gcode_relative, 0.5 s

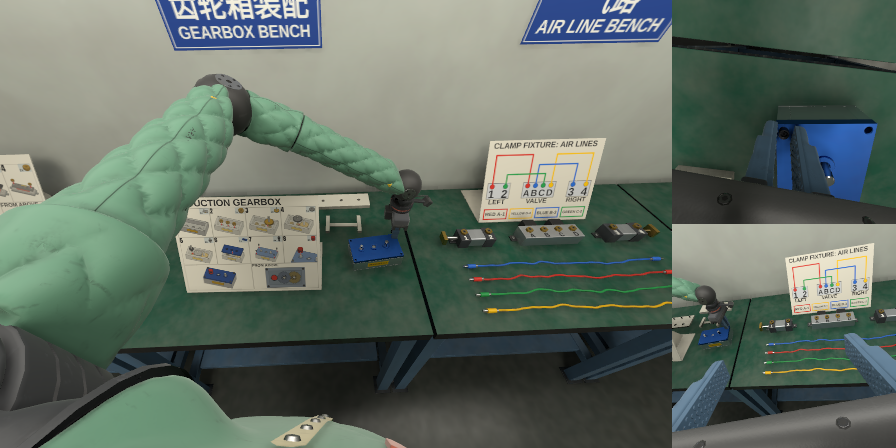R 421 -582 1372, 77 40 -50, 46 -89 1, 110. L 770 -7 888, 0 0 -100, -98 -20 0, 14. Base. Head 16 47. Camera 137 17 1584, 65 19 -74, 28 -96 -1

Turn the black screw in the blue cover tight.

T1 G91 G1 X0.2 Y-0.4 Z-0.2
T2 G91 G1 X0.8 Y-0.7 Z-0.2 A0.2 B-0.3 C58.3 S14.5
